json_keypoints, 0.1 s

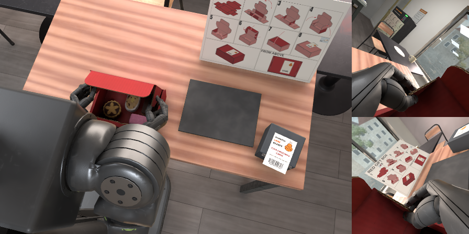R 328 -144 940, 92 37 -15, 34 -92 -19, 2, tips 12 33 103, 19 46 106, 5 49 106, -8 36 47, -18 35 43. L 329 58 956, 93 -37 -5, -37 -93 9, 0, tips 11 -33 103, 17 -45 105, 4 -47 105, -10 -46 103, -23 -49 92. Base. Camera 25 -288 1812, 29 7 -95, 22 -98 -1
{"right": {"points": [218.3, -188.3, 958.7, 324.5, -133.8, 942.3, 331.9, -153.7, 938.2], "thumb": [11.6, 33.3, 103.0], "index": [19.0, 46.0, 106.0], "middle": [5.1, 49.0, 106.2], "ring": [-8.5, 35.6, 46.9], "little": [-18.1, 34.8, 43.0]}, "left": {"points": [218.2, 102.7, 962.4, 325.5, 48.3, 957.2, 333.1, 67.2, 955.5], "thumb": [11.0, -32.6, 103.4], "index": [17.4, -44.6, 105.5], "middle": [4.1, -46.8, 105.3], "ring": [-10.1, -45.8, 103.5], "little": [-22.8, -49.4, 91.7]}, "base": [0.0, 0.0, 0.000]}

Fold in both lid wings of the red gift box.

{"right": {"points": [210.0, -189.4, 941.6, 314.2, -130.9, 926.1, 321.7, -148.9, 921.6], "thumb": [15.4, 48.2, 97.1], "index": [16.8, 33.3, 100.9], "middle": [4.2, 32.4, 97.3], "ring": [-8.6, 35.0, 47.2], "little": [-17.6, 34.1, 43.6]}, "left": {"points": [206.9, 102.7, 944.6, 312.4, 44.8, 941.1, 320.5, 63.1, 939.1], "thumb": [14.4, -49.0, 97.0], "index": [16.9, -32.5, 100.0], "middle": [4.1, -35.7, 100.2], "ring": [-9.1, -35.7, 98.4], "little": [-22.8, -48.4, 91.7]}, "base": [0.0, 0.1, 0.000]}
